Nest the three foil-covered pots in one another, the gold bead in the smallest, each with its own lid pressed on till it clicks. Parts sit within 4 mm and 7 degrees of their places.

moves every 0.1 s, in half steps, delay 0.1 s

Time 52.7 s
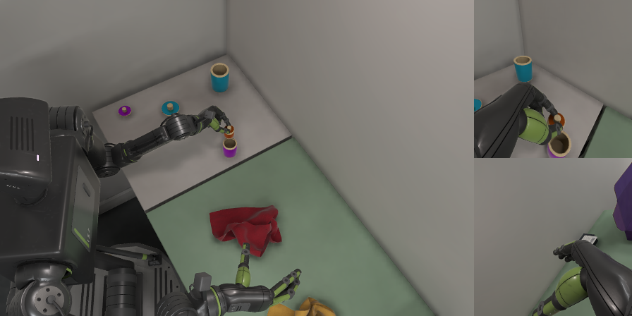C559 R522718317543533584588505452096t515488623i521606624m504606625r487607622l472604602e451749235 L498798456565576497496500400004t514467624i516440625m507456565r490457557l478459552e399801422

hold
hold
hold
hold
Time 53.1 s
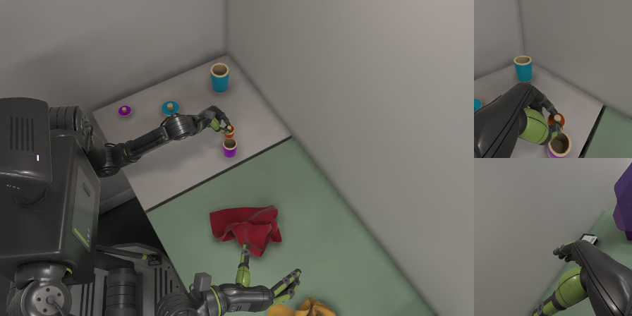C559 R522718317543533584588505452096t515488623i521606624m504606625r487607622l472604602e451749235 L498798456565576497496500400004t514467624i516440625m507456565r490457557l478459552e399801423

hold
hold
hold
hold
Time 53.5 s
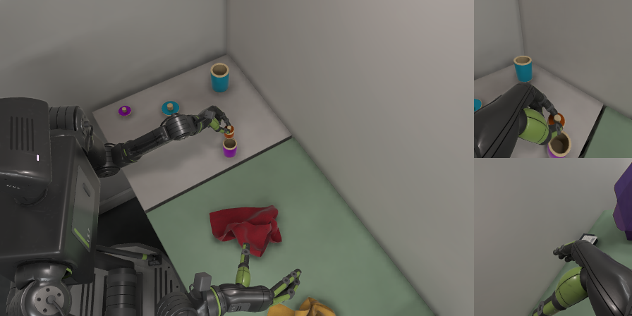C559 R522718317543533584588505452096t515488623i521606624m504606625r487607622l472604602e451749235 L498798456565576497496500400004t514467624i516440625m507456565r490457557l478459552e399801423

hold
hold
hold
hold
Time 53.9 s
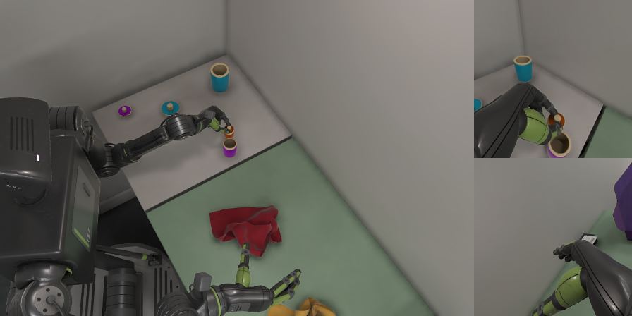C559 R522718317543533584588505452096t515488623i521606624m504606625r487607622l472604602e451749235 L498798456565576497496500400004t514467624i516440625m507456565r490457557l478459552e399801423

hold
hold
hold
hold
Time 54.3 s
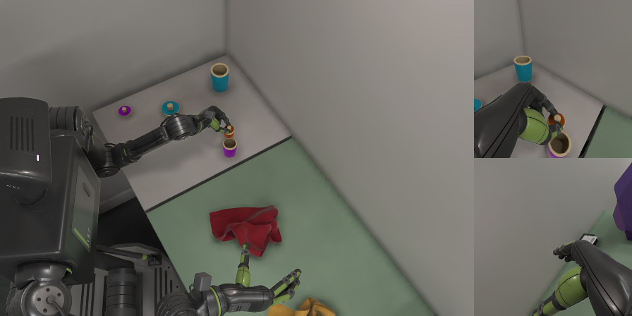C559 R522718317543533584588505452096t515488623i521606624m504606625r487607622l472604602e451749235 L498798456565576497496500400004t514467624i516440625m507456565r490457557l478459552e399801423

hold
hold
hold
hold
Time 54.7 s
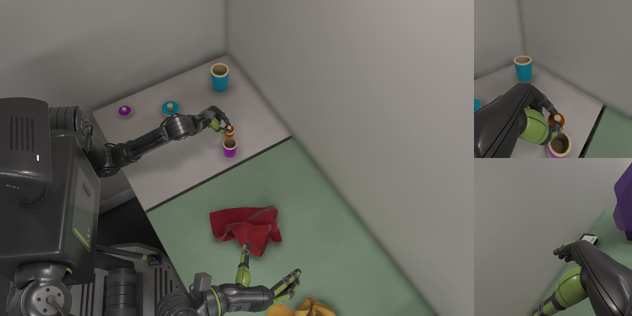C559 R522718317543533584588505452096t515488623i521606624m504606625r487607622l472604602e451749235 L498798456565576497496500400004t514467624i516440625m507456565r490457557l478459552e399801423

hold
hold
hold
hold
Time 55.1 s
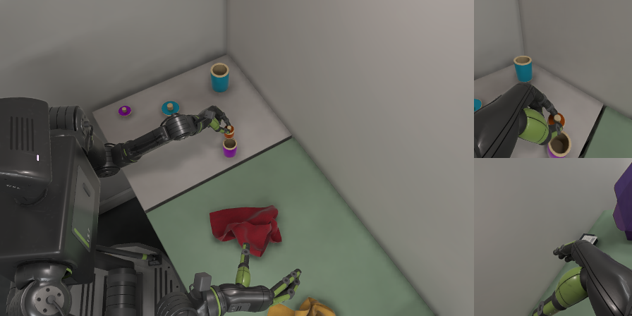C559 R522718317543533584588505452096t515488623i521606624m504606625r487607622l472604602e451749235 L498798456565576497496500400004t514467624i516440625m507456565r490457557l478459552e399801423

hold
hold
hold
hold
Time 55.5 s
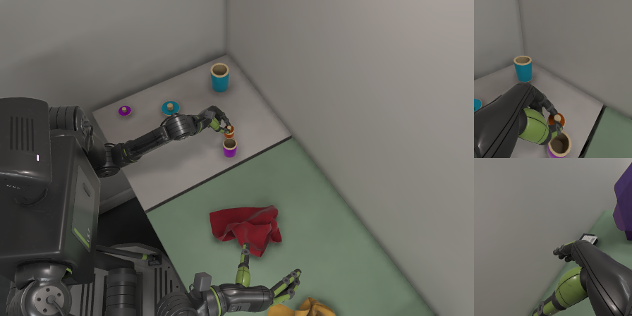C559 R522718317543533584588505452096t515488623i521606624m504606625r487607622l472604602e451749235 L498798456565576497496500400004t514467624i516440625m507456565r490457557l478459552e399801423

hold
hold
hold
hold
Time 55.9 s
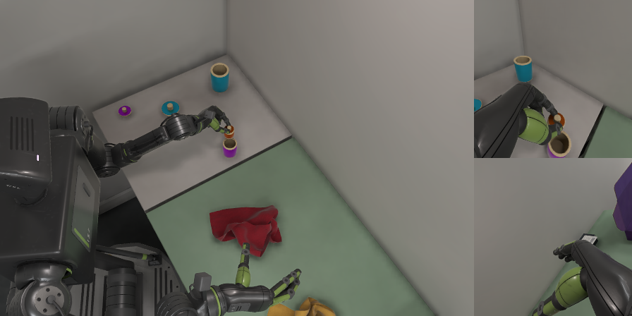C559 R522718317543533584588505452096t515488623i521606624m504606625r487607622l472604602e451749235 L498798456565576497496500400004t514467624i516440625m507456565r490457557l478459552e399801423

L499498486e497498508
L498500470496500498500e495496512
L499504468e494500503
L500508476496500498500
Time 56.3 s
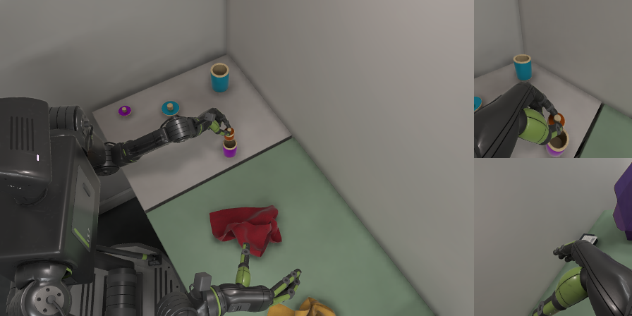C559 R522718317543533584588505452096t515488623i521606624m504606625r487607622l472604602e451749235 L498799452566575496496498400004t514467624i516440625m507456565r490457557l478459552e398800424

L499510488
L498512496
L498514500
L498516500
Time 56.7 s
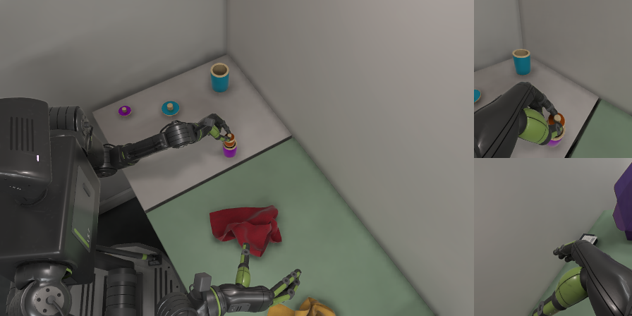C559 R522718317544533584588505452096t515488623i521606624m504606625r487607622l472604602e451749235 L498802449566575495496497400004t514467624i516440625m507456565r490457557l478459552e397801422

L498510502
hold
hold
hold
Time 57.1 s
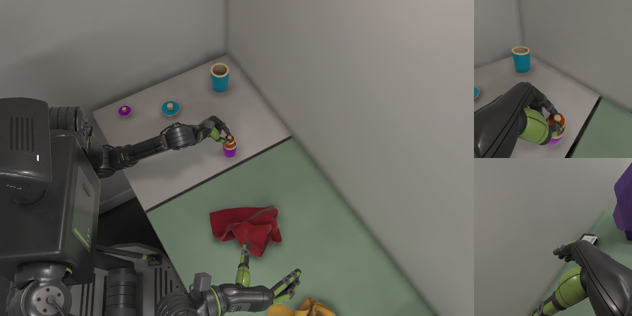C559 R522718317543533584588505452096t515488623i521606624m504606625r487607622l472604602e451749235 L498804449566575495496497400004t514467624i516440625m507456565r490457557l478459552e396801422

hold
hold
hold
L498498500
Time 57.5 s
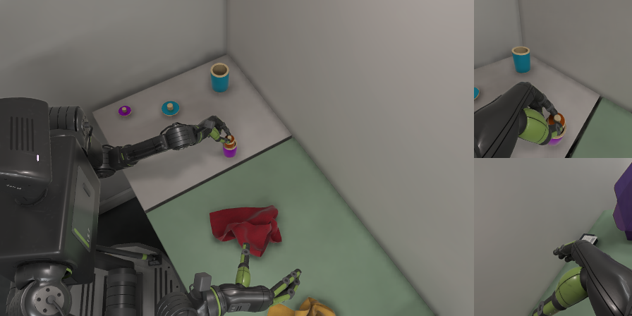C559 R522718317543533584588505452096t515488623i521606624m504606625r487607622l472604602e451749235 L498804449566575495496497400004t514467624i516440625m507456565r490457557l478459552e396801422

hold
hold
hold
hold
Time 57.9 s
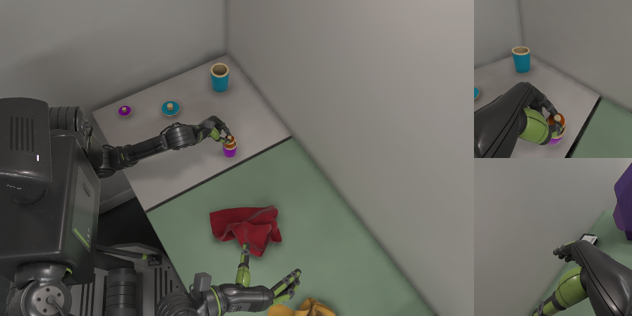C559 R522718317543533584588505452096t515488623i521606624m504606625r487607622l472604602e451749235 L498803449566575495496497400004t514467624i516440625m507456565r490457557l478459552e396801422

hold
hold
hold
hold
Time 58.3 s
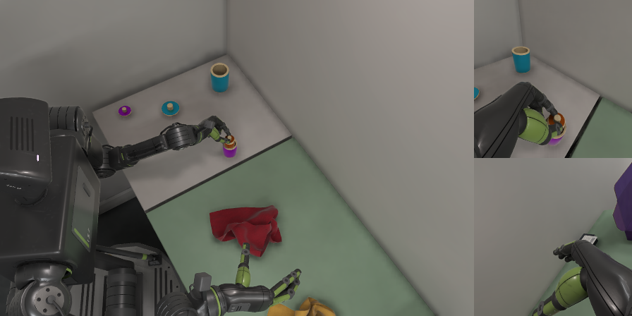C559 R522718317543533584588505452096t515488623i521606624m504606625r487607622l472604602e451749235 L498804449566575495496497400004t514467624i516440625m507456565r490457557l478459552e396801422

hold
hold
hold
L498510502
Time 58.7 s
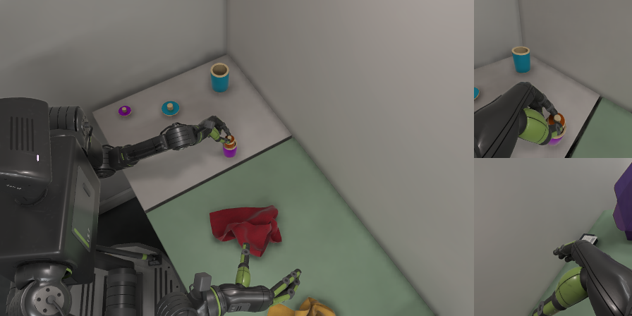C559 R522718317543533584588505452096t515488623i521606624m504606625r487607622l472604602e451749235 L498804449566575495496497400004t514467624i516440625m507456565r490457557l478459552e396801422

L498522502
L498528500
L498526500
L498522500
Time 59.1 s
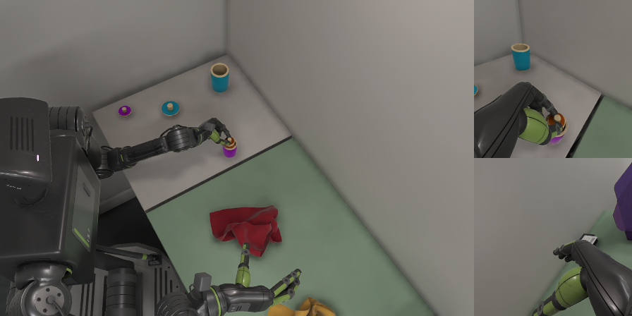C559 R522718317543533584588505452096t515488623i521606624m504606625r487607622l472604602e451749235 L498808449566575495496497400004t514467624i516440625m507456565r490457557l478459552e394801420

L498516500
hold
hold
L498498502
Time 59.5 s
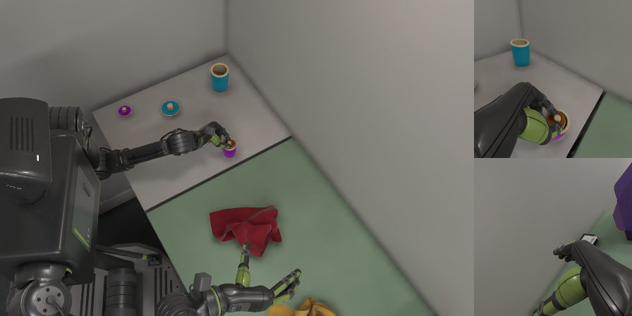C559 R522718317543533584588505452096t515488623i521606624m504606625r487607622l472604602e451749235 L498812449566575495496497400004t514467624i516440625m507456565r490457557l478459552e393801420

hold
Lr500500501l500500501
Lt501496499i500503499m500500502r500500502
Lt501500500i499500500m500499504r500503504l501503503
L498494500t501502500i500498500m500500504r500501503l500501503
L498490500t501503500i500497501r500501506l500501505
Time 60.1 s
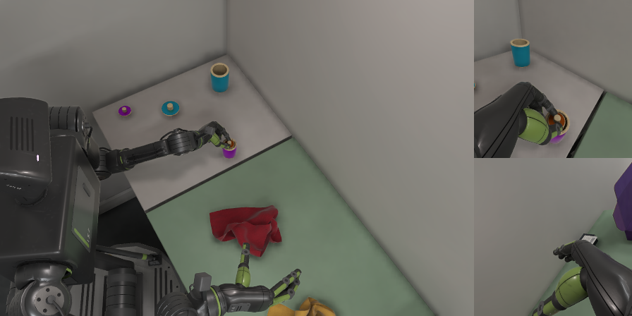C559 R522718317543533584588505452096t515488623i521606624m504606625r487607622l472604602e451749235 L498812449566575495496497400005t514468624i515439625m507456568r490459560l479460554e393801420

L498482500m500500502e505496510
L498474502t500501500m500500502r500501503l501501503
L498468502m500500502r500500502l501500501
L498466502m500500502r500500501
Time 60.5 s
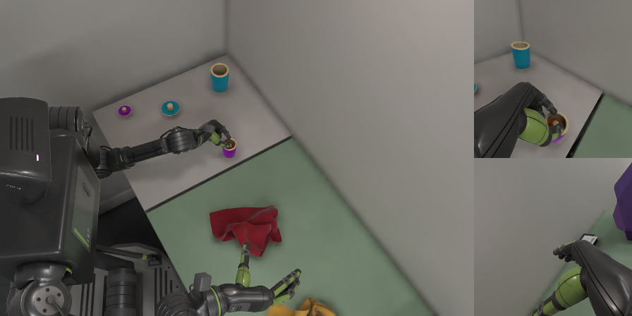C559 R522718317543533584588505452096t515488623i521606624m504606625r487607622l472604602e451749235 L498807449566575495496497400009t515470624i516436626m507456571r490460565l479461559e395801421

L498476500m499500502
hold
Lm500500502
Li500501499
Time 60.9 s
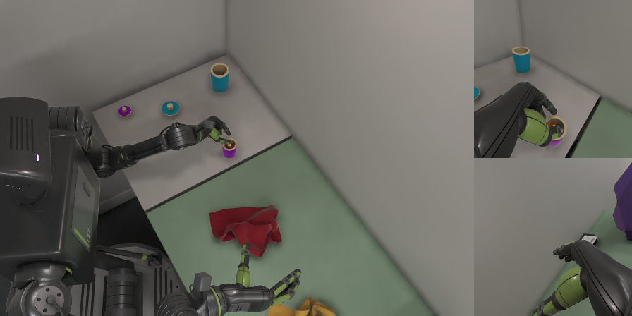C559 R522718317543533584588505452096t515488623i521606624m504606625r487607622l472604602e451749235 L498803449566575495496497400009t515470624i516436626m506456574r490460566l479461559e396801422

L496498504t500503500i499497499
L475502510500498500500
L450506518500496500500
L424508526500490500500e432496500
L409510531500484500500e420492493
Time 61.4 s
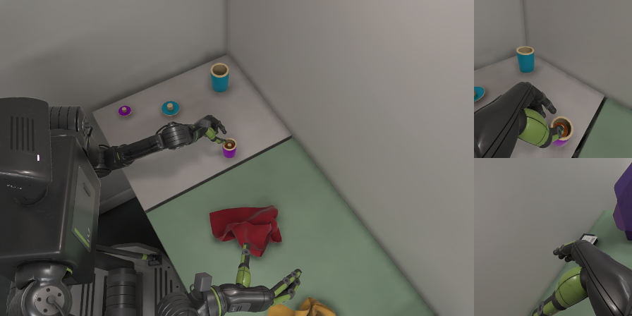C559 R522719317543533584588505452096t515488623i521606624m504606625r487607622l472604602e451749235 L491805452566575497498497400013t515473624i515433625m506456574r490460566l479461559e387800422

L401512532500482502500e412486491
L401512534500482502500e407474502
L399514536502482502500e403466508
L399514534502482502500e406464492
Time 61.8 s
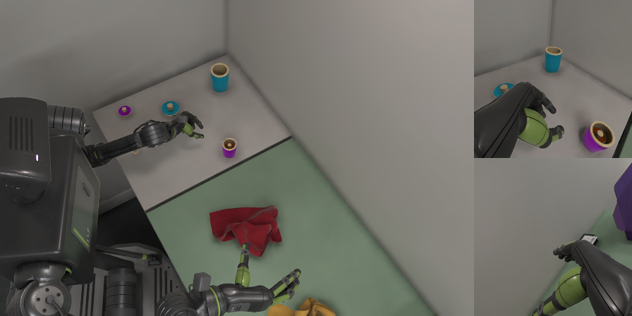C559 R521718317543533584588505452096t515488623i521606624m504606625r487607622l472604602e451749235 L470807459565575505512497401013t515473624i515433625m506456574r490460566l479461559e366795421

L399512534502482500500e413462481
L399512534500482500500e412450495
L399514534500482502500e416444493
L399514534502482502500e420436491
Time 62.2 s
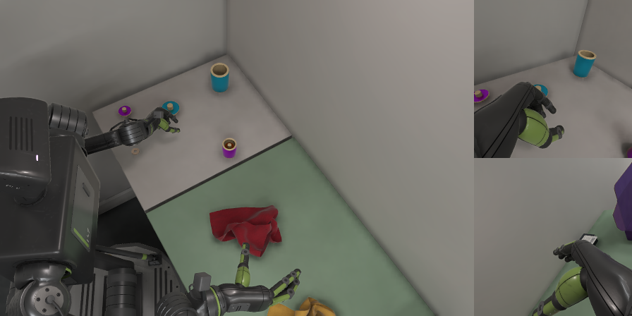C559 R521718317543533584588505452096t515488623i521606624m504606625r487607622l472604602e452749235 L445811468563576516526498404013t515473624i515433625m506456574r490460566l479461559e347784419

L401514534502480502500e428434492
L401512534500480502500e438438479
L401514534500482500500e447446462
L401514532502482500500e455450456
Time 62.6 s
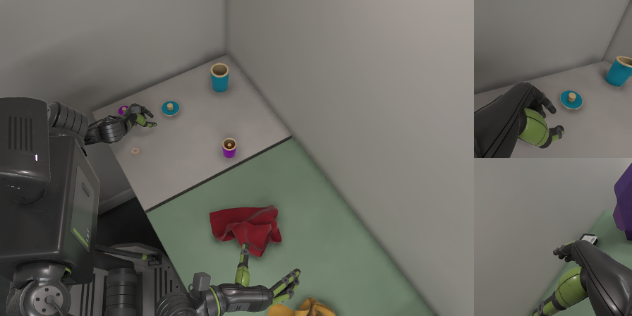C559 R521718317543533584588505452096t515488623i521606624m504606625r487607622l472604602e451749235 L426813475560576524538499408013t515473624i515433625m506456574r490460566l479461559e333771414

L405512532502482502500e466458455
L409512531500484502500e478468452
L426510524500486502500e485478463
L446506520500488502500e488484477
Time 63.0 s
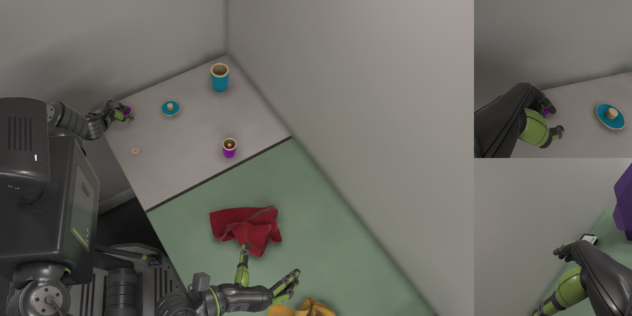C559 R521718317544533584588505452096t515488623i521606624m504606625r487607622l472604602e451749235 L405816482556577532549500413013t515473624i515433625m506456574r490460566l479461559e327763405

L471504512500494500500e495492490
Le498498496
hold
hold
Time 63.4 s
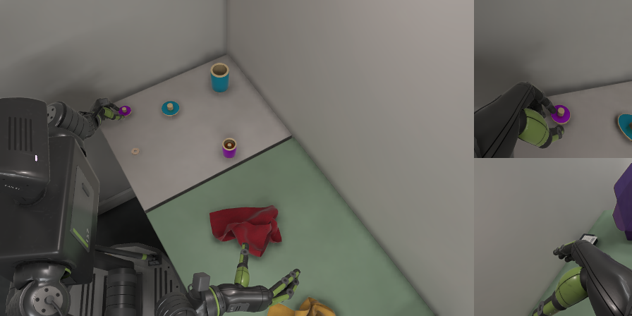C559 R521718317544533584588505452096t515488623i521606624m504606625r487607622l472604602e452749235 L399817484555577534553500415013t515473624i515433625m506456574r490460566l479461559e326762404

hold
hold
L504500500
hold
hold
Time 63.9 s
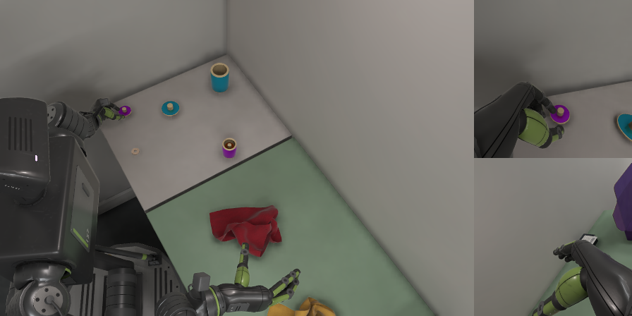C559 R521718317544533584588505452096t515488623i521606624m504606625r487607622l472604602e452749235 L400817484555577534553500415013t515473624i515433625m506456574r490460566l479461559e326762404

hold
L504502524
L506506545
L505516543e509510537
L502522528e508510523
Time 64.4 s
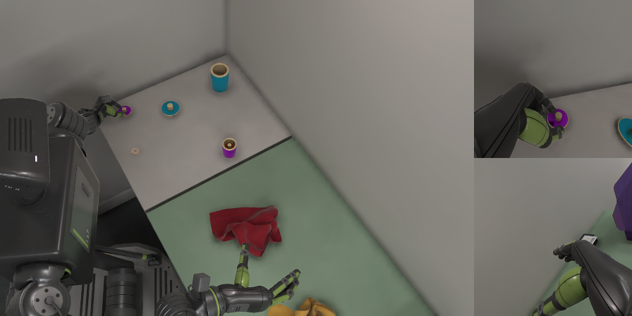C559 R521718317544533584588505452096t515488623i521606624m504606625r487607622l472604602e452749235 L401818489555577534552500415013t515473624i515433625m506456574r490460566l479461559e327764410

L501522514e509512509
L502518502e508512501
L500514498
L500512500
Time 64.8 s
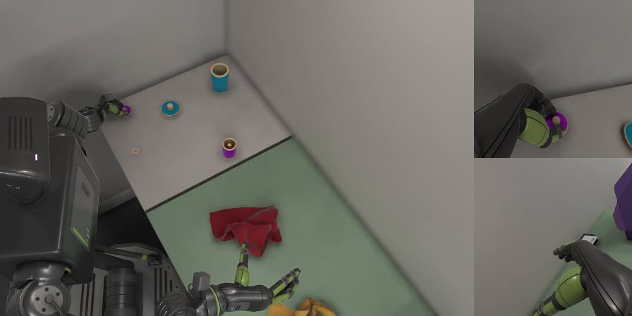C559 R521718317544533584588505452096t515488623i521606624m504606625r487607622l472604602e451749235 L401823492555577534552500415013t515473624i515433625m506456574r490460566l479461559e329766411

L500506500
hold
Li500500501
Lt498501500
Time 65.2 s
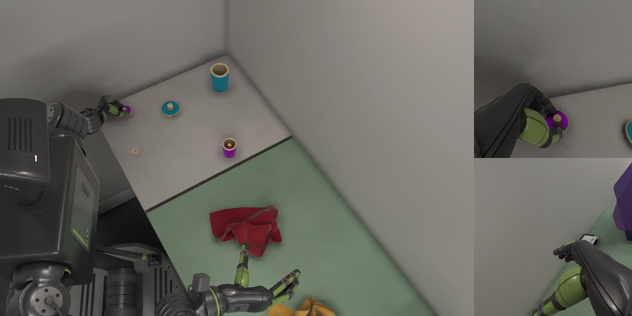C559 R521718317544533584588505452096t515488623i521606624m504606625r487607622l472604602e451749235 L401823492555576534552500415013t516473624i515433625m506456574r490460566l479461559e329766410

Lt498495500i500504500
L502504500t499495500i500505500
L502502500t499494500i500506500
Lt498495500i500505500
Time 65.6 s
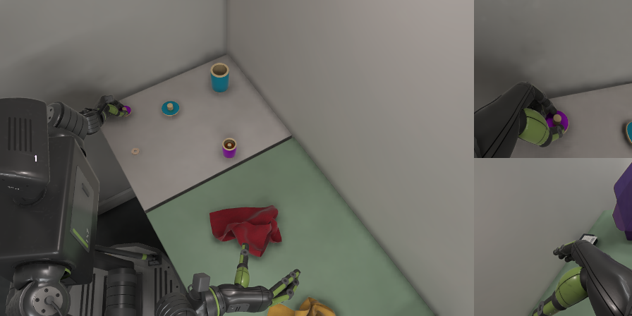C559 R521718317544533584588505452096t515488623i521606624m504606625r487607622l472604602e451749235 L401823492555576534553500415008t516469625i516437626m506456574r490460566l479461559e329766410

Lt499495500i500501500
Lt499497499i500504499
Lt500492497i502511497m500500498r500500498l500500499
Lt500486495i503517494m500500497r500500497l500500497
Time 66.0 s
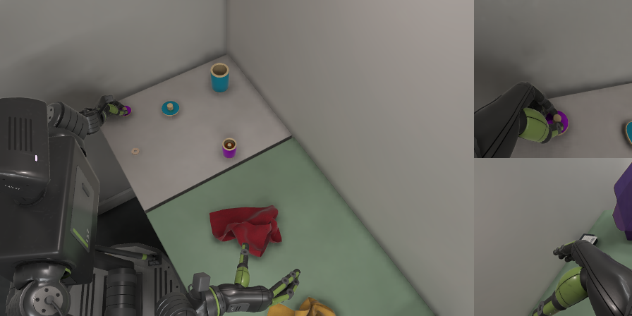C559 R521718317544533584588505452096t515488623i521606624m504606625r487607622l472604602e451749235 L401823492555576534553500415004t516467625i515439626m506456574r490460566l479461559e329766410

Lt501483494i503517493m500500497r500500497
L502500500t500483494i502517493m500500497r500500497l501499497
L504488498m500500497r500500497
L512476495i503517494m500500497r500500497l501499498
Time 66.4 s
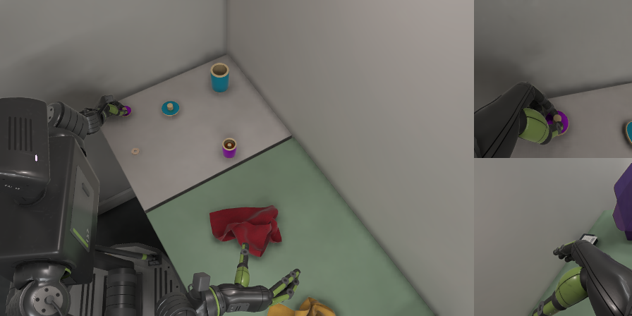C559 R521718317544533584588505452096t515488623i521606624m504606625r487607622l472604602e451749235 L401823492555577534553500415003t516466624i516441625m507456570r490460562l479460555e329766411

L529468488500504500500t501488496i502512496m500500497r500500497l500500498
L546464480500510500500t500493498i501508498m500500497l500500498e500496520
L563460471500514500500m500500497r500499497l500500498e504500528
L575458466500516500500t501492498m500500497l500499498e511508533
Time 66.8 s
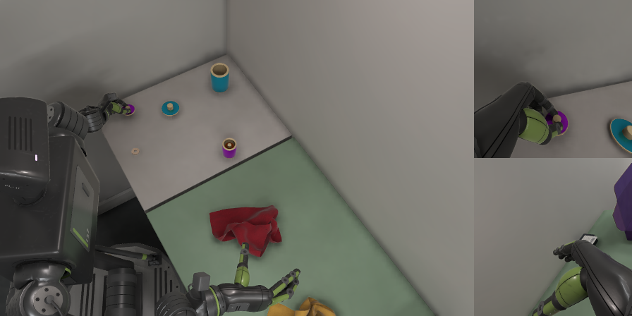C559 R521718317544533584588505452096t515488623i521606624m504606625r487607622l472604602e452749235 L408816488556577531548500413004t515467624i516440626m507456567r490460559l479460553e329766414

L583458463500518500500
L587460461500518500500r499498499e534542521
L590466459500518500500e547554520
L592472457500518500500t501491497e552550532
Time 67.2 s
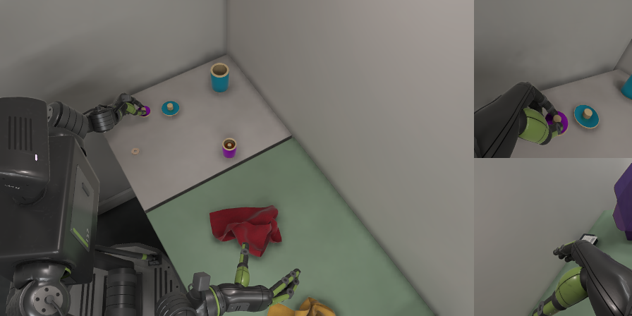C559 R521718317544533584588505452096t515488623i521606624m504606625r487607622l472604602e451749235 L427807480560577524537500407004t516467624i516441626m507456564r490458557l478459551e336774420

L594480458500520500500t501492498m500500499e557546543
L594490458500520500500e563544541
L594496458500518500500e571544538
L596498456500518500500e578542532
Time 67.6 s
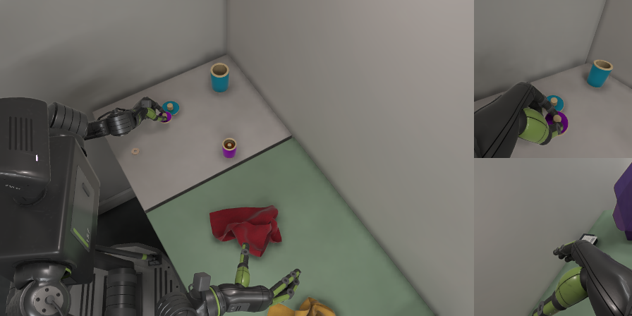C559 R521718317544533584588505452096t515488623i521606624m504606625r487607622l472604602e451749235 L447804470562577515523500403004t516467624i516441626m507455563r490457556l478459551e351784429

L594500456500520500500e580540529
L594498456500520498500e582536523
L592498457498518500500e583532519
L588496459498518500500e583524513
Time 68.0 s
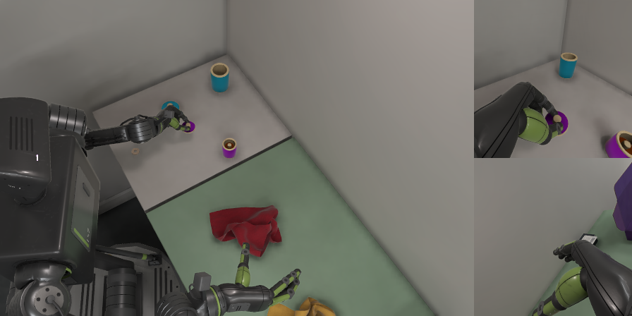C559 R521718317544533584588505452096t515488623i521606624m504606625r487607622l472604602e452749235 L471804459564577505508500400004t516467624i516441626m507456563r490457556l478459551e369792434

L577498462500516500500e572518508
L565498467500514500500t502490497i502510497e560514505
L548498476500510498500t501492498i501508498e546510502
L536498483498508498500e532506501
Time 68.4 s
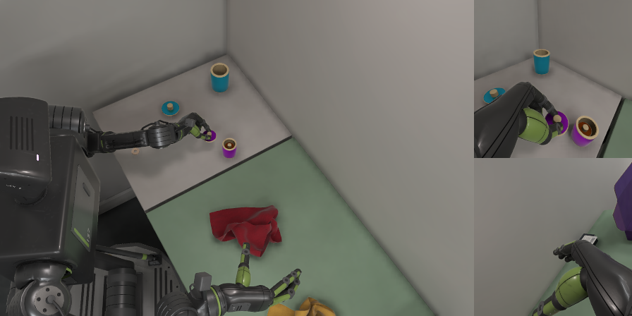C559 R522719317544533584588505452096t515488623i521606624m504606625r487607622l472604602e451749235 L484804452564577499498500400004t516467624i516441626m507456563r490457556l478459551e383795435

L517498491
Li501508497
L498498500500500500500
L498498500
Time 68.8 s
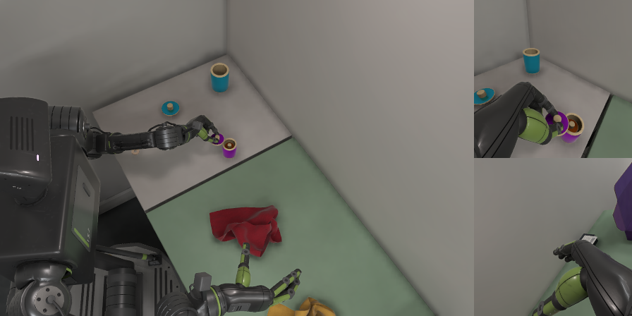C559 R522718317544533584588505452096t515488623i521606624m504606625r487607622l472604602e451749235 L488804450564577497496500400004t516467625i516441626m507456563r490457556l478459551e385796435

L500498500
L512500499
L526500498
L538502497
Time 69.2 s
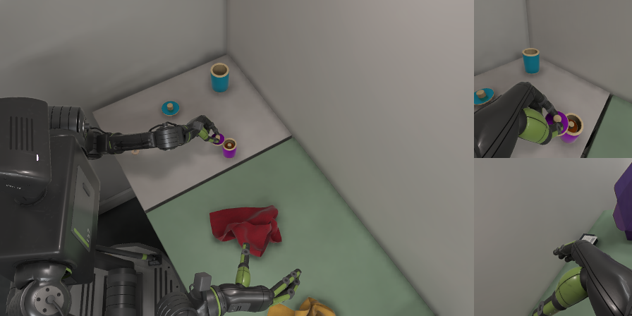C559 R522718317544533584588505452096t515488623i521606624m504606625r487607622l472604602e451749235 L490804450564577497496500400004t516467625i516441625m507456563r490457556l478459551e389796435

L541504495
L530508496
L518512497
L506510498e504498504
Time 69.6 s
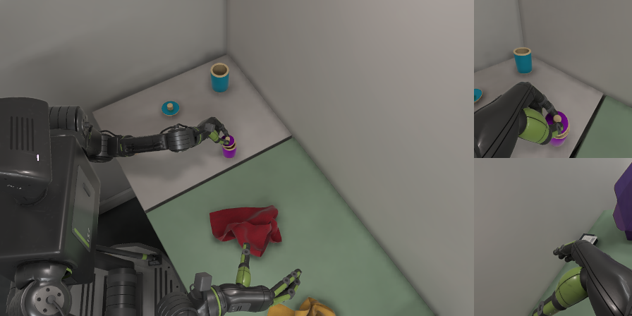C559 R522719317543533584588505452096t515488623i521606624m504606625r487607622l472604602e451749235 L498806449564577497496500400004t516467625i516441625m507456563r490457556l478459551e395797433

L500506500e500498506
L498506502
L498510502
L498510500
